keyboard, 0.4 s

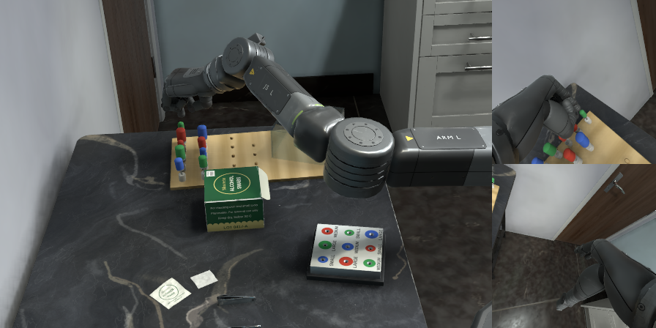R 253 558 1540, 0 100 0, -88 0 47, 96, tips 15 -12 123, 21 106 124, 4 106 125, -13 107 122, -28 104 102. L -165 720 1300, -27 94 21, 88 33 -35, 0, tips 22 -44 80, 18 -48 124, 6 -44 75, -10 -40 66, -22 -39 60. Camera 796, -3 55 84, 100 5 0

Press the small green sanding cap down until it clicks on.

L> d1 f11 s2
